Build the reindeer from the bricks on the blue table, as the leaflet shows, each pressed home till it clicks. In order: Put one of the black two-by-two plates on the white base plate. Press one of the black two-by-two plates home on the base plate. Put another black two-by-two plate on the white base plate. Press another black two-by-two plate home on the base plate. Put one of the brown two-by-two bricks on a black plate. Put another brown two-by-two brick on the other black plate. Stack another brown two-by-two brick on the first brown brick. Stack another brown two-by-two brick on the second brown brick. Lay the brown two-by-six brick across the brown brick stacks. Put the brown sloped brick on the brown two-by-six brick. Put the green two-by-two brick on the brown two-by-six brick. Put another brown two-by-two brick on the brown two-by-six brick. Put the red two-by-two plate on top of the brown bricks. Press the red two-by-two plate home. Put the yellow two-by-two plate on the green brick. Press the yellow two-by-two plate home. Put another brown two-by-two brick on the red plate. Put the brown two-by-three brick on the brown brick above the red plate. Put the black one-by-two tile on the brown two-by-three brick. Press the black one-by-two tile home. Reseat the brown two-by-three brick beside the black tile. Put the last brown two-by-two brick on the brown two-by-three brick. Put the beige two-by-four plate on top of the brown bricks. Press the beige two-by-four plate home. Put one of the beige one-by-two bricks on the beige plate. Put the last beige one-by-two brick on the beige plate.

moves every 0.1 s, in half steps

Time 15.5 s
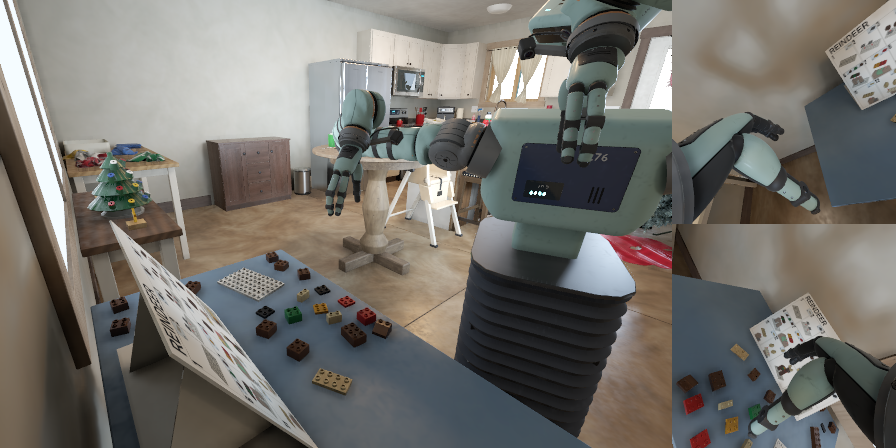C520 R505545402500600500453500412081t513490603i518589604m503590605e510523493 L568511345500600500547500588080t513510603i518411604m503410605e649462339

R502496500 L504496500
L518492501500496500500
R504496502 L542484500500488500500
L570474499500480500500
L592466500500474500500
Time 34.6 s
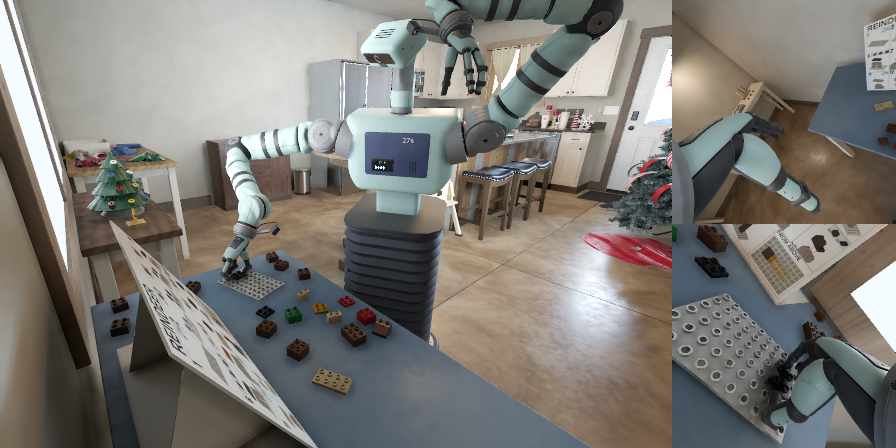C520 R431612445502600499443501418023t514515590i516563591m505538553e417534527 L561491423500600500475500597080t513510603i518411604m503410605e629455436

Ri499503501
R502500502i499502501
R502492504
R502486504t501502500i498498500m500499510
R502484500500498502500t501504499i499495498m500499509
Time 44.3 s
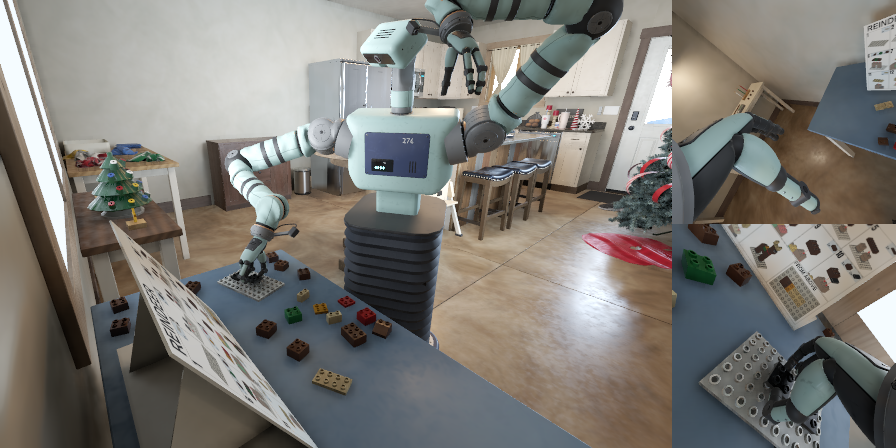C520 R445609437500600499444499417017t514519591i515558591m505538552e419544517 L561491423500600500475500597080t513510603i518411604m503410605e629455436

R500506502502492496500
R500506502
R502504500
R502502500
R502502502
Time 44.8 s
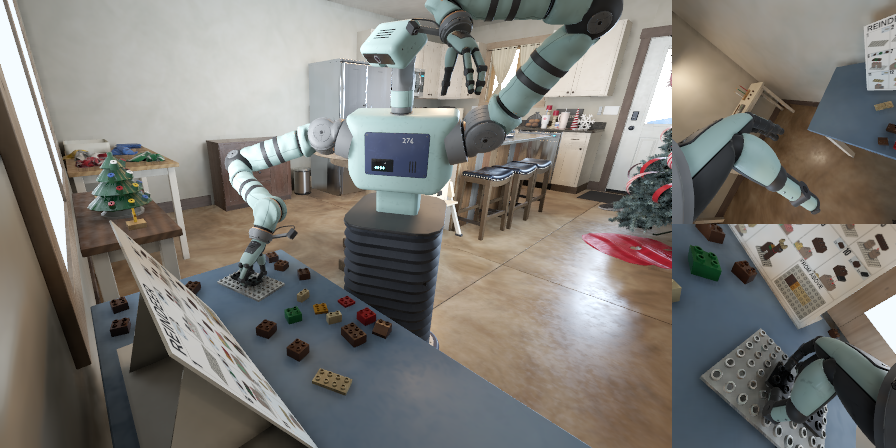C520 R445612437502600500446501416017t514519591i515558591m505538552e419544517 L561491423500600500475500597080t513510603i518411604m503410605e629455436

R502502502
R502502502
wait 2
Rt500507498i501493498
Rt500500501i500499500
Rt500499500i500501500
Rt500498500i500502500
Rt500497500i500502500
Rt499496500i500503500
R502500500t499496501i500504500
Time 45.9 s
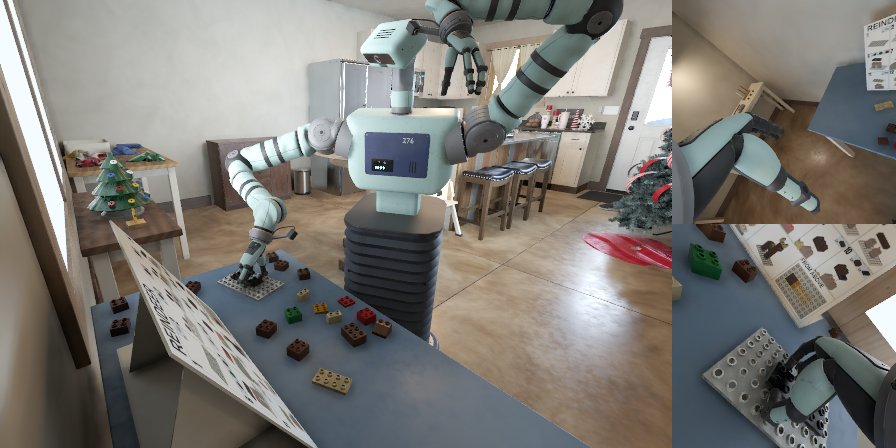C520 R445612437502600500446501416020t515517590i514560591m505538552e419544517 L561491423500600500475500597080t513510603i518411604m503410605e629455436

Rt499496501
Rt499496501
R502500502i500503500
R502496502t498496501
R502488502
R502482500500500502500t498499500i499500500m500499510
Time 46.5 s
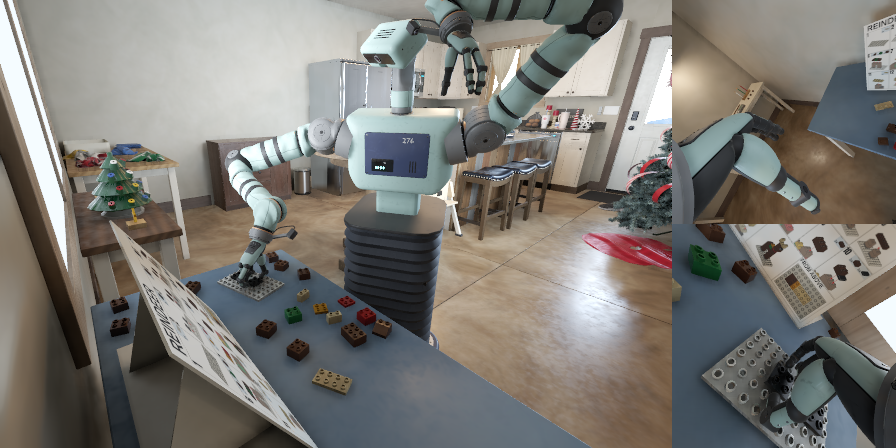C520 R445611437502600500446501416027t513512591i514565591m505538552e419544517 L561491423500600500475500597080t513510603i518411604m503410605e629455436

R502482500500502504500t500507499i500494499m500499509
R502486500500504504500t501513497i501488497m500500504
Rt501503500i500498501m500500503
Rt500502499i500498500m500500501
Rt500496501i499505502m500500502
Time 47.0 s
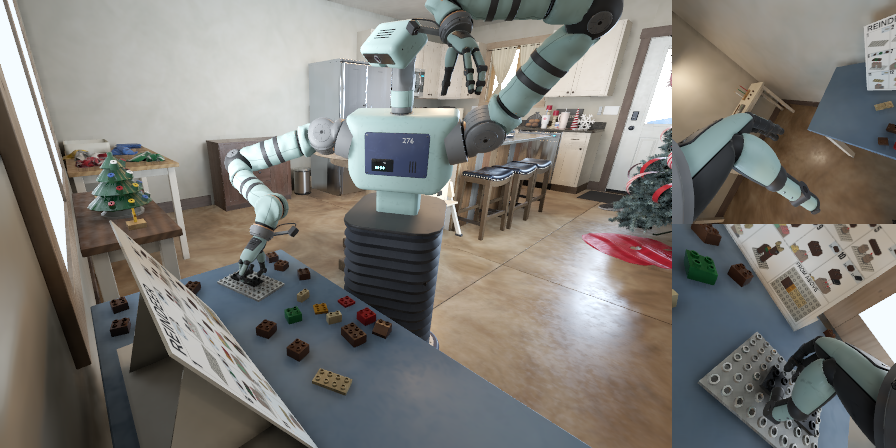C520 R445609436500600500445500417016t514519590i514559591m505536561e419544517 L561491423500600500475500597080t513510603i518411604m503410605e629455436

Rt500500501i500496501
Rt501503501m500500501
Rt501504500
Rt501505500i501495500
hold
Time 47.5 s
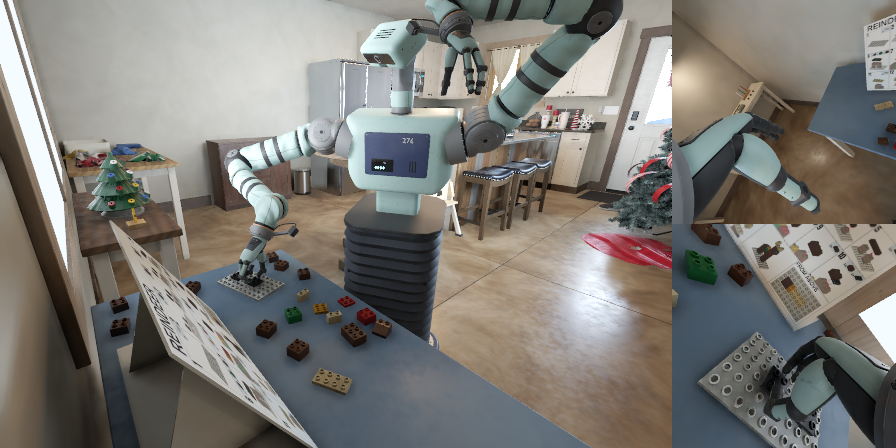C520 R445609436500600500445500417011t514522591i515554592m505536562e419544517 L561491423500600500475500597080t513510603i518411604m503410605e629455436

hold
Rt500503500i500499500
Rt500502500
Rt500501499i500497499m500500499
Ri499500500m499500500
R502500500t500501499i500498499m499500500
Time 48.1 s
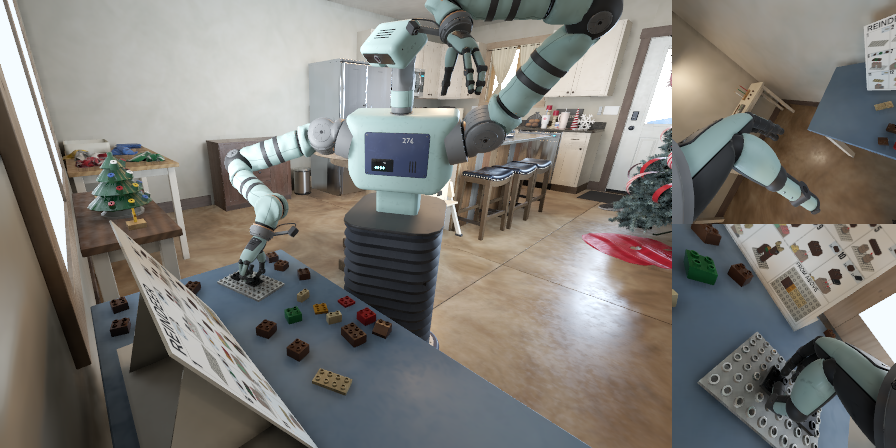C520 R445609436500600500445500417005t515526590i515551591m505536562e419544517 L561491423500600500475500597080t513510603i518411604m503410605e629455436

R502504500t500501500i500501500m500500501
R500510502i500501500
R502518502i500502501
R502524502t500500501
R500526502i499503503
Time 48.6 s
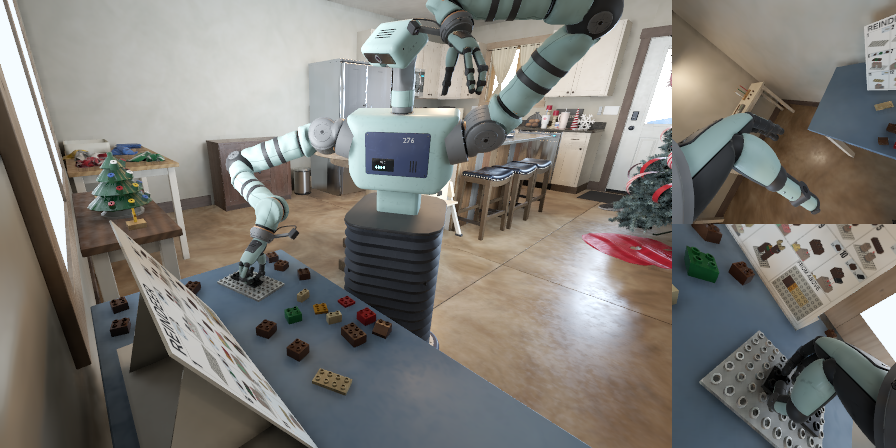C520 R445610436500600499445499417003t514527589i516550589m505536563e419545517 L561491423500600500475500597080t513510603i518411604m503410605e629455436

R500524502i500501502m500500499
Rt501503501i500498501m500500498
R500516502t501506499i500495500m500500497
R500500502t502508499i501494499m500500497
R502482504t501505500i501496500
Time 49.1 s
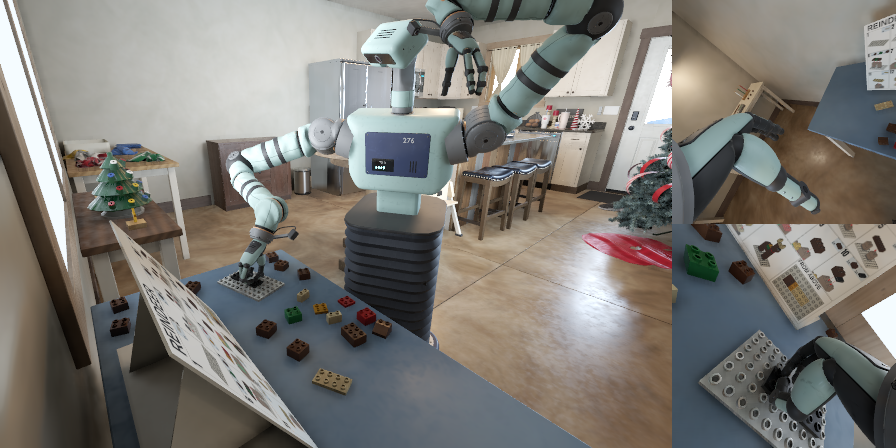C520 R445611436500600499445500417000t515532587i516547588m505536560e419545517 L561491423500600500475500597080t513510603i518411604m503410605e629456435

R502462504t500497502i499502502m500500501
R504460504t499490504i498509503
R504478504t499489503i498510503m500500502
Rm500500502
hold
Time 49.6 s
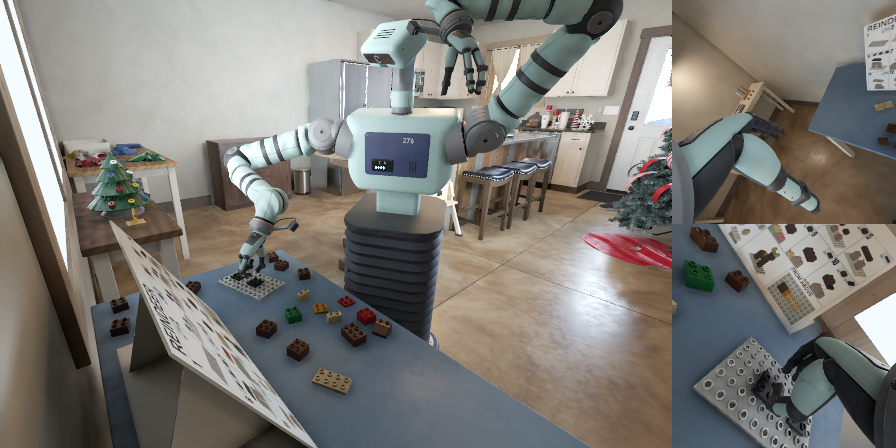C520 R445605437500600500445500417009t514524590i515555591m505536561e418542517 L561491423500600500475500597080t513510603i518411604m503410605e629455436

hold
hold
R502476502
R502460502
R502470500
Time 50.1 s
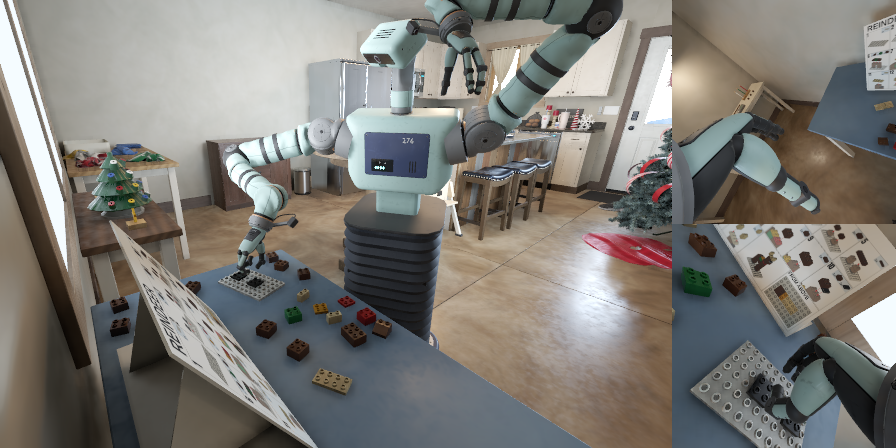C520 R445601436500600500445500417011t514523590i514556591m505536562e417539517 L561491423500600500475500597080t513510603i518411604m503410605e629455436

hold
hold
R502498502
hold
Rt500497503i500504505m500500504
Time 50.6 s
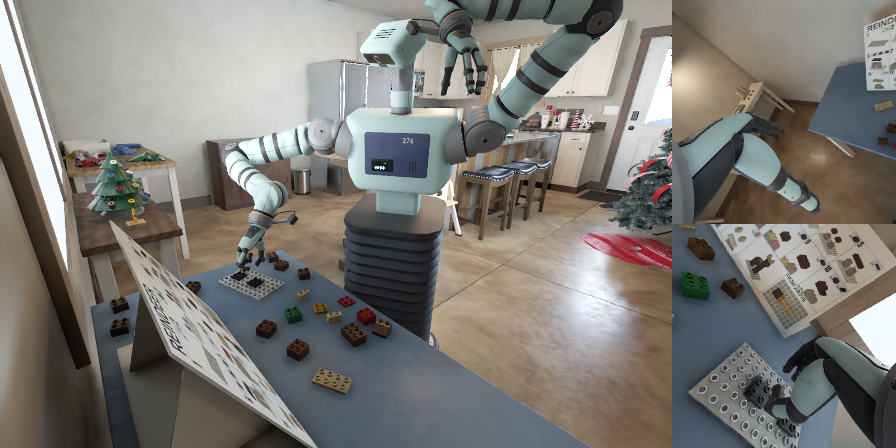C520 R445600436500600500445500417011t514523590i514556591m505536562e417538517 L561491423500600500475500597080t513510603i518411604m503410605e629455436

Rt500489511i500514512m499502518
Rt500480514i503525513m499519536
Rt501474509i505526507m500547537
Rt500478503i505516502m501545524
Rt498487500m501532508
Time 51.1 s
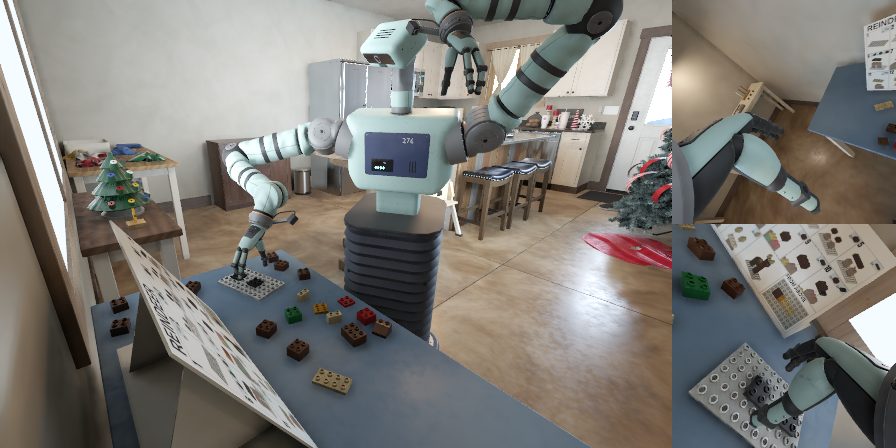C520 R445600436500600500445500417077t515493604i519587605m505578606e417538517 L561491423500600500475500597080t513510603i518411604m503410605e629455436

Rt498493499i502503499m501516500
hold
R500496500t499503501i501499500m500499499
R488496493t500509501i500492500m500491499
R475498485500498500500t500515501i500489500m500489500
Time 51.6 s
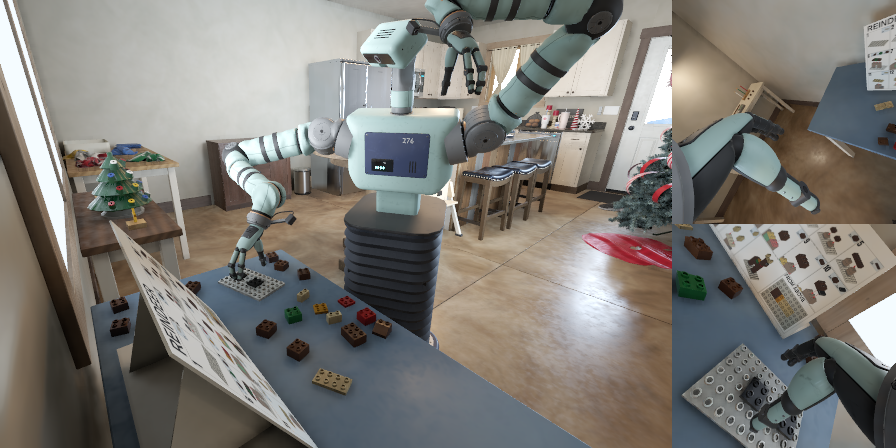C520 R443600435500600500445500416073t513496605i520580606m505582605e417538517 L561491423500600500475500597080t513510603i518411604m503410605e629455436

R461498478m500488500
R455496476500498500500t500510499i500492499m500488500e496484492
R459496480500496500500t500503500i500499500m500496500
R469496485t500508500i500495500m500497500
R482496491t500503500i500498500m500498500
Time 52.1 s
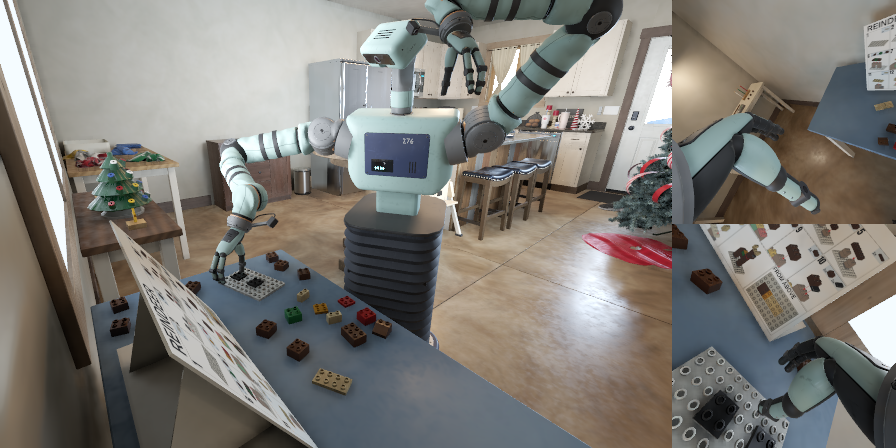C520 R432600430500600500447500415049t513509605i520571605m505571605e416535516 L561491423500600500475500597080t513510603i518411604m503410605e629456436

Rt500504500i500495500m500495500
Ri500499500m500499500
Rt500512499i500494500m500495499
Rt500501500i500497500m500499500
R502494500t500506499i500496499m500495499 L502502500
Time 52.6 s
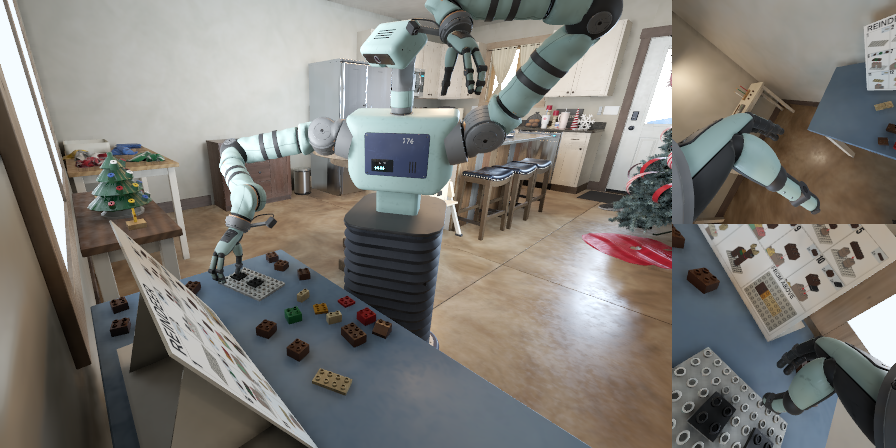C520 R432600429500600500447500415038t513516604i520566605m505566605e416535516 L561491423500600500475500597080t513510603i518411604m503410605e629456436

Rt500495500i500501500m500501500e498502496 L502510500e498510496
R502494502i500501500e494504496 L502518500e498520496
Re492506498 L502524498e498528494
R502494500e492506496 L502528498e496534492
Re492506496 L502532500e496538490
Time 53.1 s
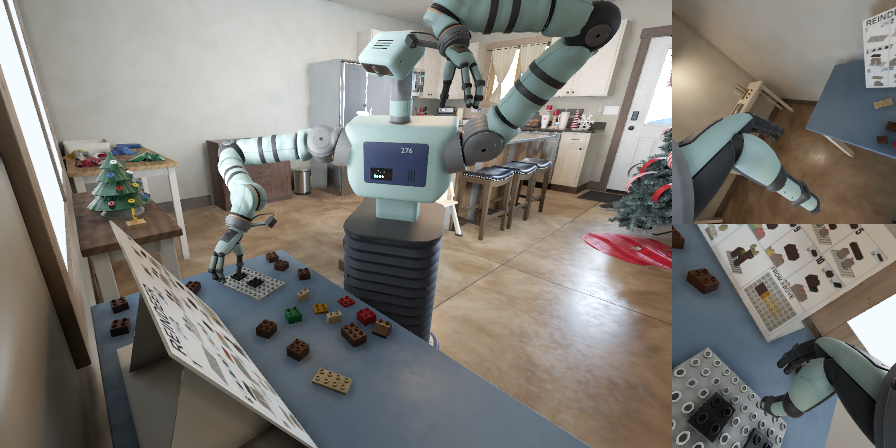C520 R432600429500600500447500415042t513512604i520566605m505567605e415536515 L561498422500600500475500597080t513510603i518411604m503410605e629461434

Re492506496 L502534502502500500500e496542490
Re492504496 L504536502e496544490
Re494502496 L504536502500500500500e497546486
Re496500496 L504534504e493548480
Re498500496 L502532504e489550476
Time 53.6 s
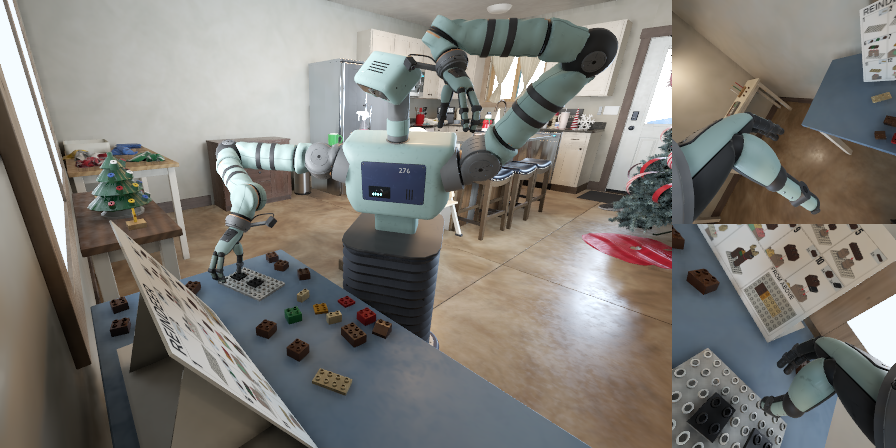C520 R432600429500600500447500415042t513512604i520566605m505567605e413536515 L561509422500600501475499597080t513510603i518411604m503410605e628474431

R502496502e500500496 L502528502e489548474
R502498502e500500496 L504524504e489542476
Re500502496 L504518504e491532480
R502498502 L504510506e493522486
L504502506498500500500e494512492
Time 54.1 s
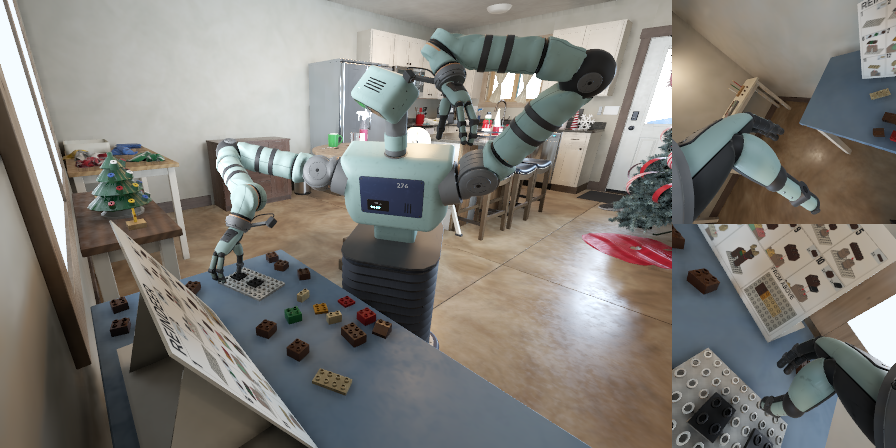C520 R432600429500600500447500415042t513512604i520566605m505567605e414535515 L561515423500600501475499597080t513510603i518411604m503410605e626483426

Le498504494
hold
hold
hold
R498498498500498502500 L502498500
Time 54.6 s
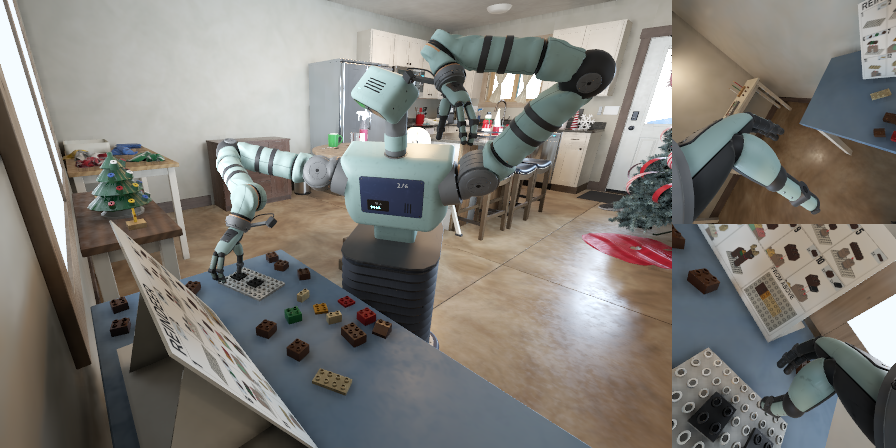C520 R432600429500600500447500415042t513512604i520566605m505567605e414535515 L561515423500600500475500597080t513510603i518411604m503410605e625484425

R485498485500490504500
R467498473500480504500
R454498462502472506500
R446498454502466508500
R444498452500464508500
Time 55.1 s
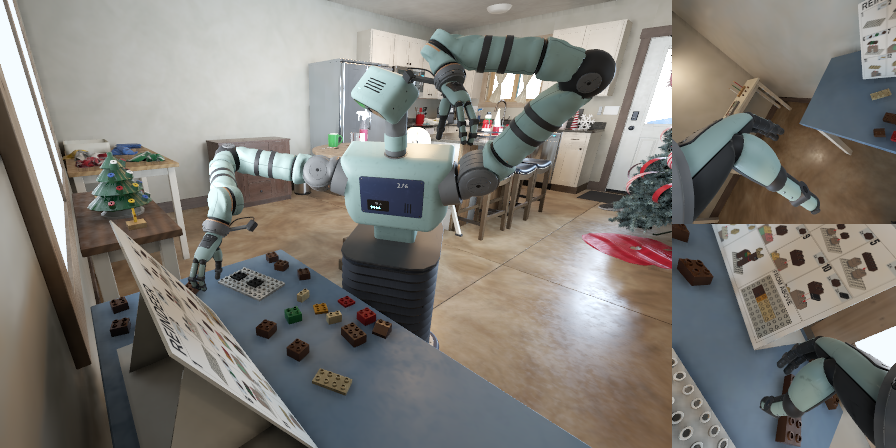C520 R420600419495600501469499405042t513512604i520566605m505567605e413539513 L561515423500600500475500597080t513510603i518411604m503410605e625484425

R444498452500466508500
R444498452500466508500
R444498452500464508500
R444498454500464510500
R444498454500464510500
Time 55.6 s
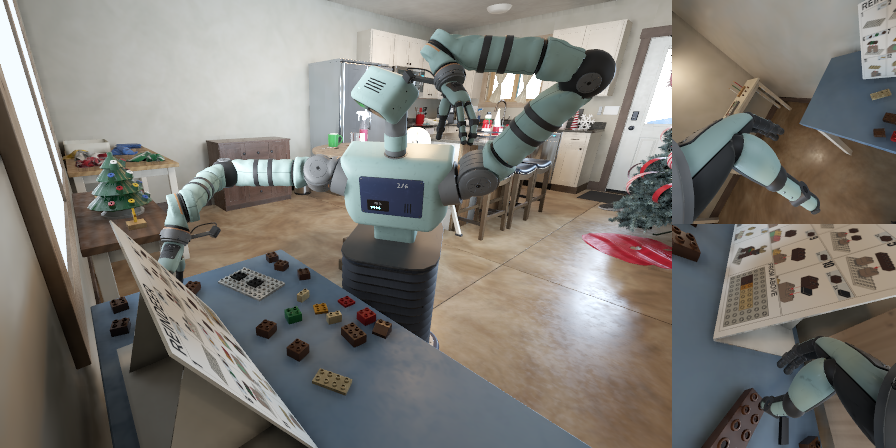C520 R404601406489599498502498400042t513512604i520566605m505567605e412549504 L561515423500600500475500597080t513510603i518411604m503410605e625484426

R444498452500464510500
R444498452500466510500
R444498452500466510500
R446500454500466510500
R456506462500470508500
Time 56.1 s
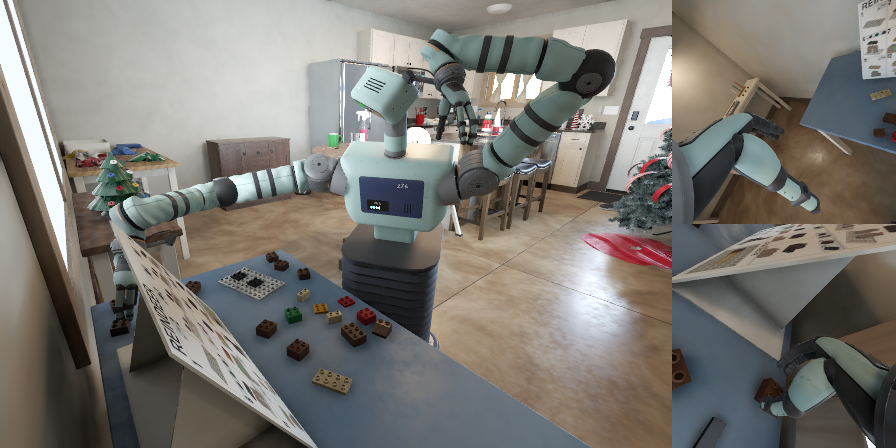C520 R388602392484598493534499406042t513512604i520566605m505567605e415560485 L561515423500600500475500597080t513510603i518411604m503410605e625484426

R467510473500478506500 L504498502
R485506485500488506500
hold
hold
hold
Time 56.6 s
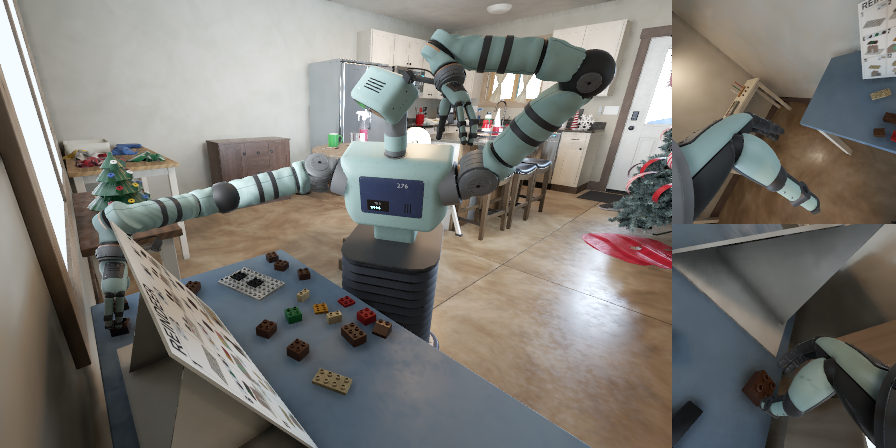C520 R385603389482598492541500409042t513512604i520566605m505567605e418562476 L561515423500600500475500597080t513510603i518411604m503410605e625484426

R502496502
hold
R500506502
R498522506
R500530506500498500500t500503500i500499500
R502526504t500507500i500497500m500498500
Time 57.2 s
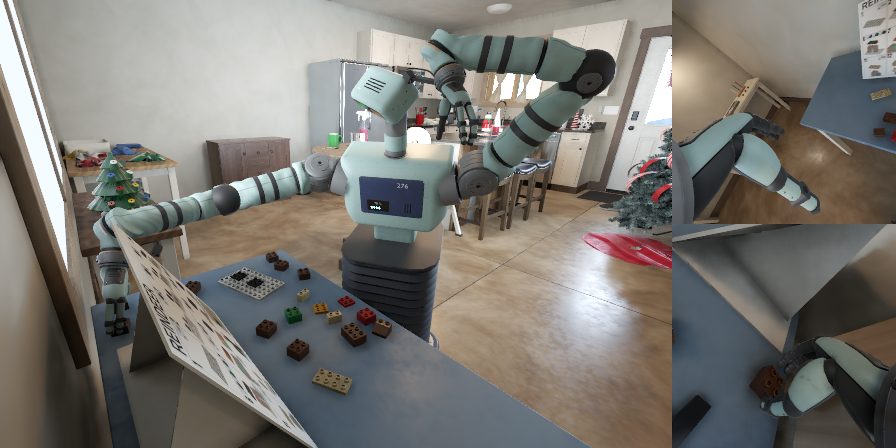C520 R384607390481598492541500409042t513512604i520566605m505567605e419564475 L561515423500600500475500597080t513510603i518411604m503410605e625484426

R502514502t500502500i500499500m500499500
R502502502t500499500
hold
hold
Rt500504500i500496500m500496500
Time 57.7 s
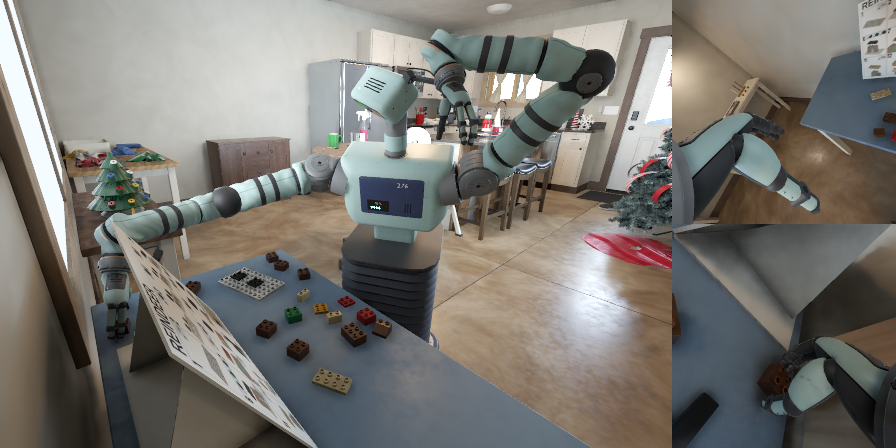C520 R384610390482598492542500409039t513514604i520565605m505566605e419565475 L561515423500600500475500597080t513510603i518411604m503410605e625484426

hold
Rt500504500i500495500m500496500
Rt500504500i500495500m500496500
Ri500495500m500496500
Rt500499500i500495500m500496500
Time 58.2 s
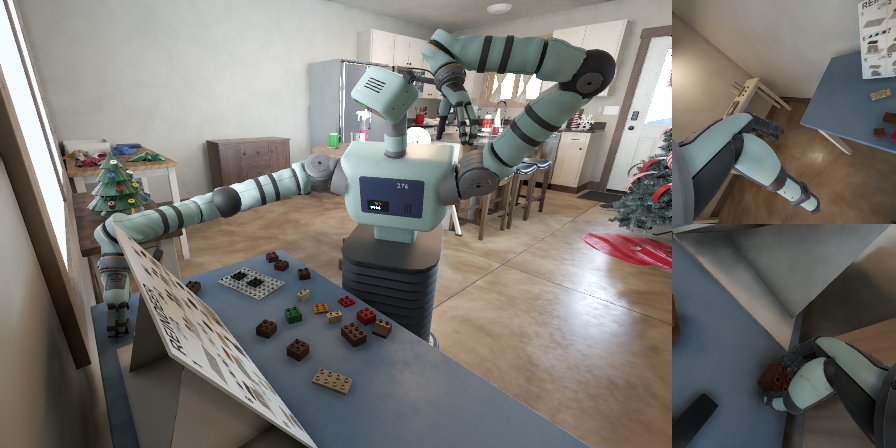C520 R384610390482598492542500409029t513518605i520560605m505560605e419565475 L561515423500600500475500597080t513510603i518411604m503410605e625484426

Rt500504499i500498499m500499499
Rt501516496i499494498m500495498
Rt502526492i499490497m500491497
Rt502526491i499488497m499489496
Ri499487497m499488496
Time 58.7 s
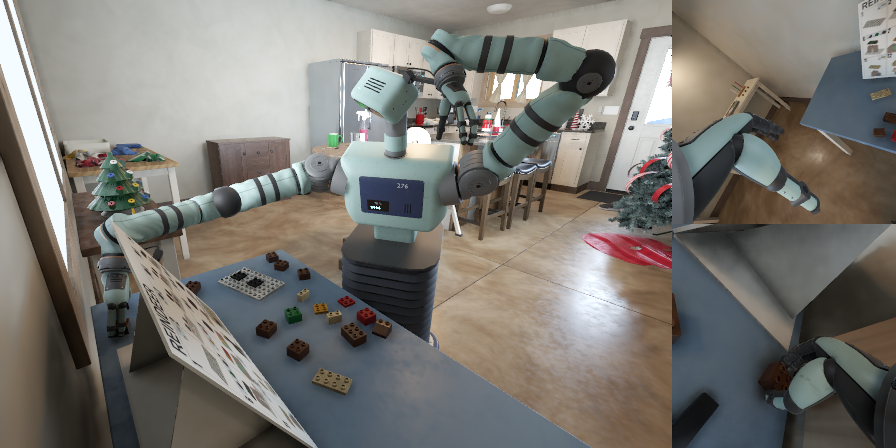C520 R384610390482598492542500409026t513521604i520560605m505560605e419565475 L561515423500600500475500597080t513510603i518411604m503410605e625484426

Ri499486497m499487496
hold
hold
hold
R506476506500502500500
R507454514500506500500
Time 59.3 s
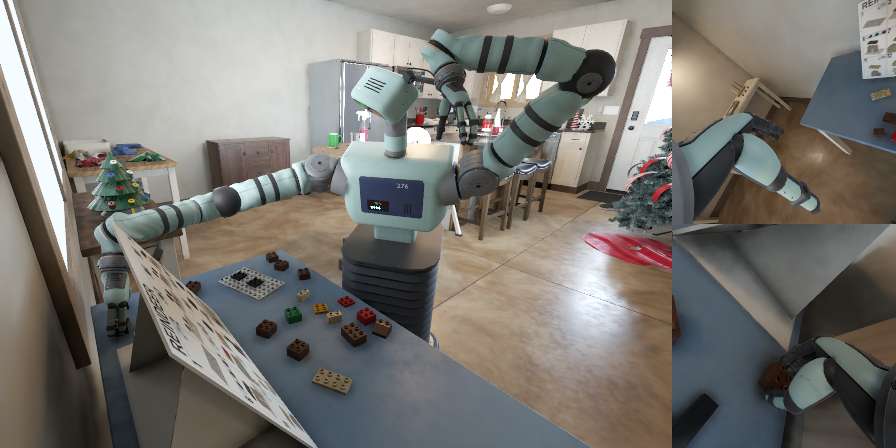C520 R384609390482598492541500409026t513521604i520559605m505559605e418564476 L561515423500600500475500597080t513510603i518411604m503410605e625484426

R509440528500518500500
R512436541498528500500e471458565
R516436547498534500500
R518438549500536500500
R518438549500534500500
